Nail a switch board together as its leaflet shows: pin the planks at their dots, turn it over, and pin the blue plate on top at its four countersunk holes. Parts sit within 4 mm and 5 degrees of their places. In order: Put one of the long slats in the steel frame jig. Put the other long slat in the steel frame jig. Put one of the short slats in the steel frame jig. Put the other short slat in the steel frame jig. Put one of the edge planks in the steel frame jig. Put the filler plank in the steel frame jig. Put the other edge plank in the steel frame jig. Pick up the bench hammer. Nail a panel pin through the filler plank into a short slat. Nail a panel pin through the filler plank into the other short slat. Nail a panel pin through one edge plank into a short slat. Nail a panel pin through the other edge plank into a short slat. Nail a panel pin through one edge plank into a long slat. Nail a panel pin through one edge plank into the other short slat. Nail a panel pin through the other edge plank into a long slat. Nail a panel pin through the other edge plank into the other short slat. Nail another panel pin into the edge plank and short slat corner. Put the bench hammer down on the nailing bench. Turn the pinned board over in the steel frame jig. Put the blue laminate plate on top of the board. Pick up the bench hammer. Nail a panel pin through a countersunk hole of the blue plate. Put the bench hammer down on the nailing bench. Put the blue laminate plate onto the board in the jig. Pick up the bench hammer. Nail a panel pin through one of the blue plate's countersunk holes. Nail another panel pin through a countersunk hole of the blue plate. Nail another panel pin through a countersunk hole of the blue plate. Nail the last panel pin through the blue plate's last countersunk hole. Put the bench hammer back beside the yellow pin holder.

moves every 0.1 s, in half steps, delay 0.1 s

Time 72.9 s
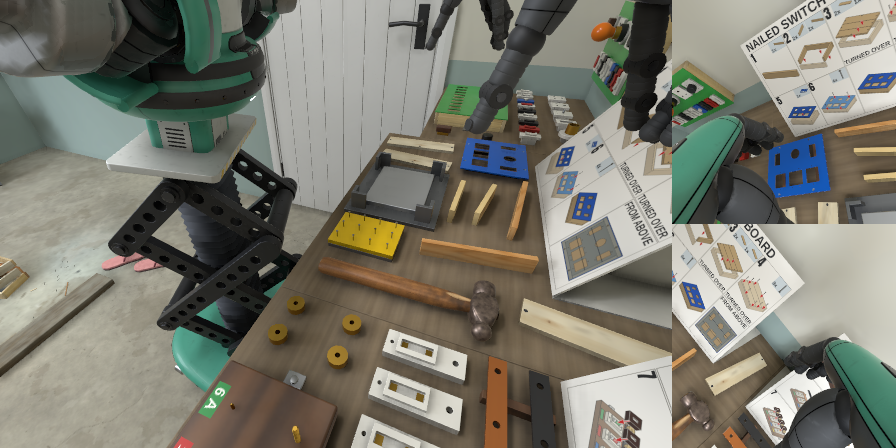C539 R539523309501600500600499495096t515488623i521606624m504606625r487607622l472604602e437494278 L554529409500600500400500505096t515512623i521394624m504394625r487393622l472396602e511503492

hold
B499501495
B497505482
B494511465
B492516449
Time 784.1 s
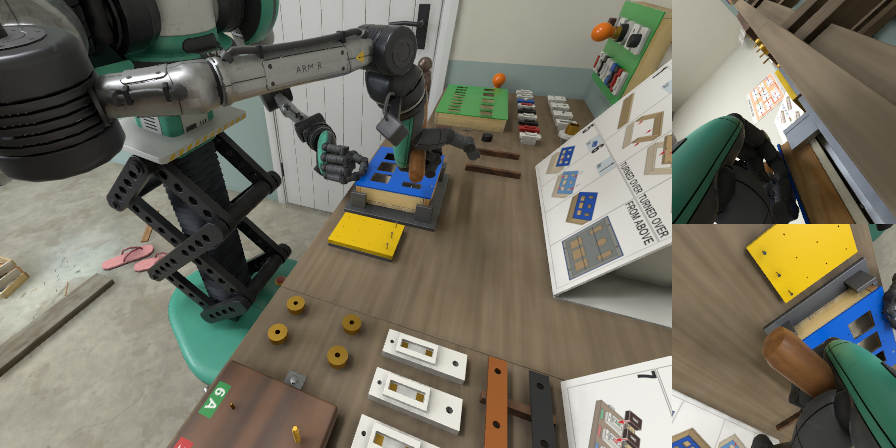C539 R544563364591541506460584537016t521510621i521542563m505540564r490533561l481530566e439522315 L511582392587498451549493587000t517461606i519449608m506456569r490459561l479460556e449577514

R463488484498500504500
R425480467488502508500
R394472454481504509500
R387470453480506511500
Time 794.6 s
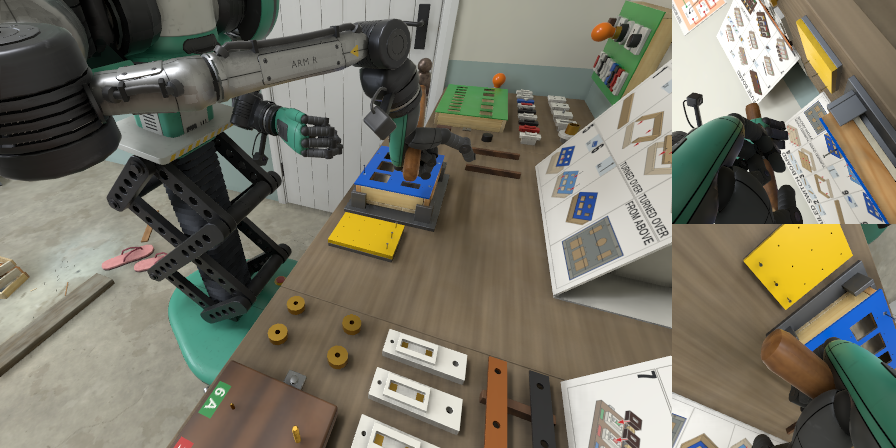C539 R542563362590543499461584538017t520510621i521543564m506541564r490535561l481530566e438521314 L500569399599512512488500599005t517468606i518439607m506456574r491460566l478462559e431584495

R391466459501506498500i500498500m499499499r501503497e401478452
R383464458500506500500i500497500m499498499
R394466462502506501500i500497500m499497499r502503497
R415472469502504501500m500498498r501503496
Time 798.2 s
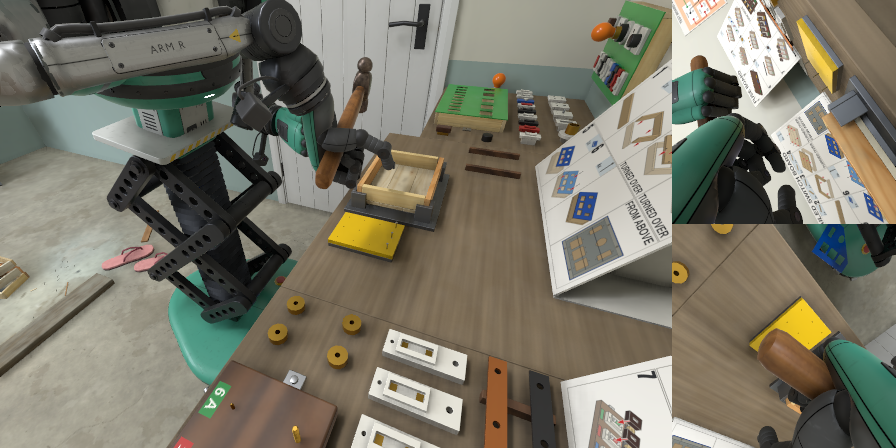C539 R512559349590542489463587533009t519517618i520543565m505541565r490536562l481530564e411517304 L500568398599512512488500599005t517468606i518439607m506456574r491460566l478462559e431584495

R615504546516494498500t503500500i501499497r500502495
R617496551519494497500t504500500m500498497e601506538
R594492545517494496500r501501493
R570492535515496496500r500501492
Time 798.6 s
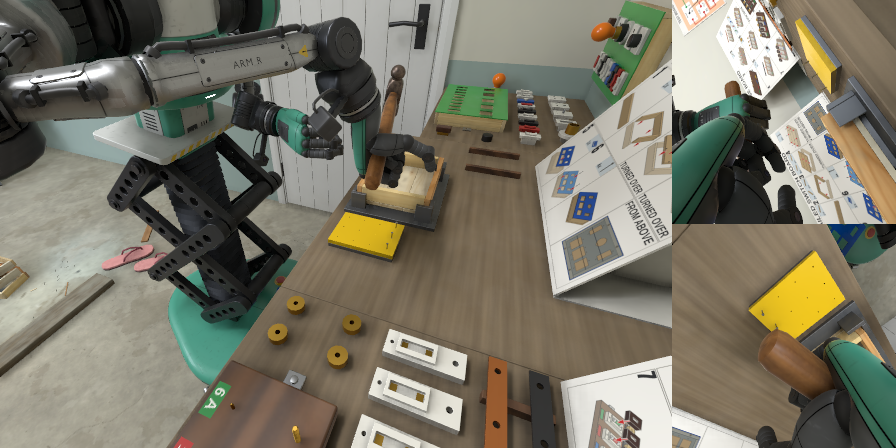C539 R531563357590542494462586535009t521517618i521541563m506540564r490536562l481531565e428520309 L501569398599512512488500599005t517468606i518439607m506456574r491460566l478462559e431584495

R541494520t498501500i500501499m500501499
R518496508
hold
hold
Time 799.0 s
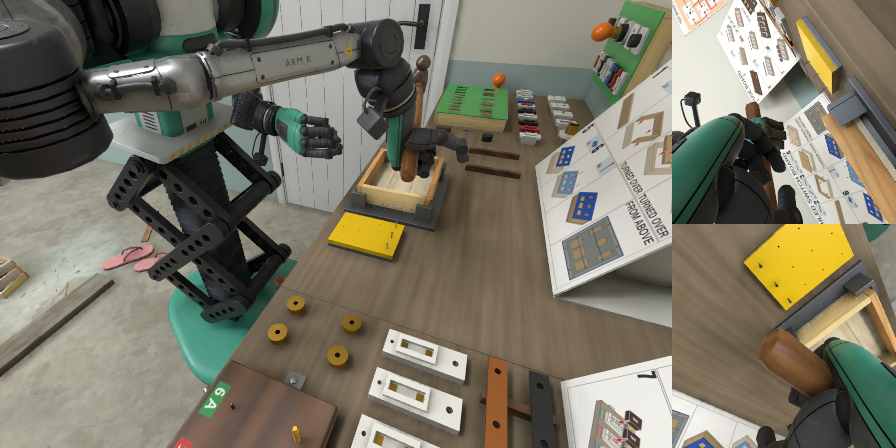C539 R541562362591541497463585538009t521517618i521541563m506539563r491536561l481531564e437520314 L500569398599512512488500599005t517468606i518439607m506456574r491460566l478462559e431583495

hold
hold
R500496500506500501500 L507502499499510502500
L517506496500520504500
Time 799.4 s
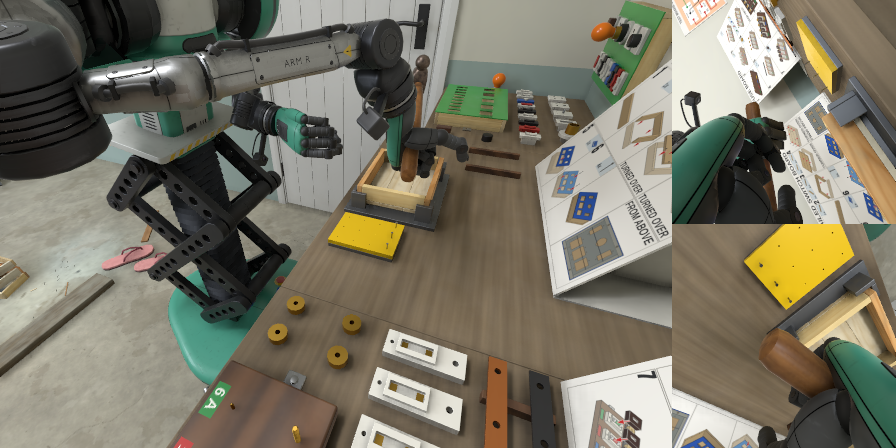C539 R541562362591540498463585538009t520517618i521542563m506539563r491536561l481531564e437520313 L500569398599512512488500599005t517468606i518439607m506456574r491460566l478462559e431583495

L527508494502530505500
L531510494502536505500
R497498501 L535510494499538506500
L536510492501540507500
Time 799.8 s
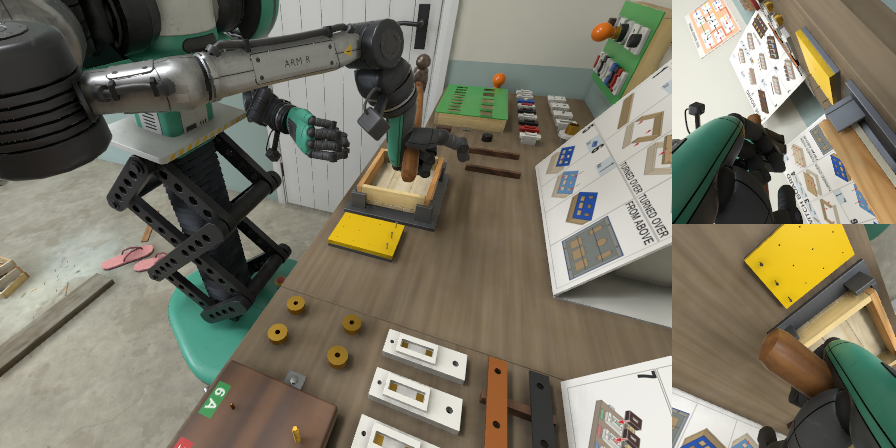C539 R541562361592540498464585538009t520517618i521542563m506539563r491536561l481531564e437520313 L505571396599515493507499600005t517468606i518439607m506456574r491460566l478462559e440582502

L535508494501540507500
L537508501502538510500
L538506517508534517500
L538502534512530523500
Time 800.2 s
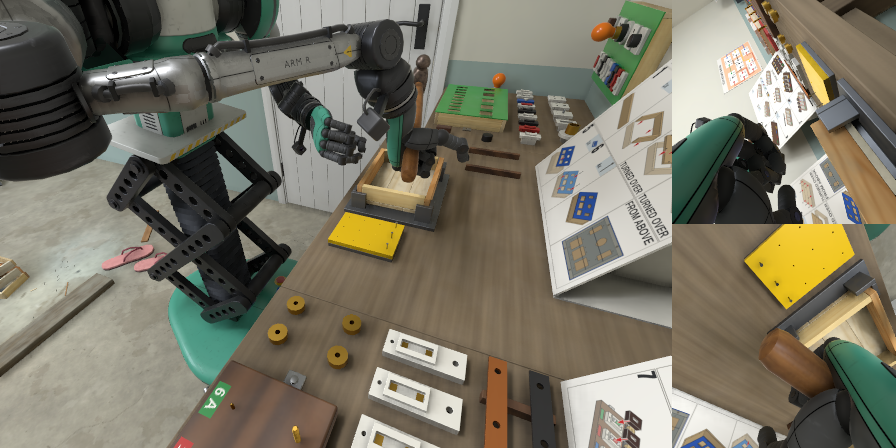C539 R541562361592540498464585538009t520517618i521542563m506539563r491536561l481531564e437520313 L512573394592520468533499594005t517468606i518439607m506456574r491460566l478462559e461575514

L536498548517524527500
L533498554518522530500
L532498556519520530500
L533498554518518528500
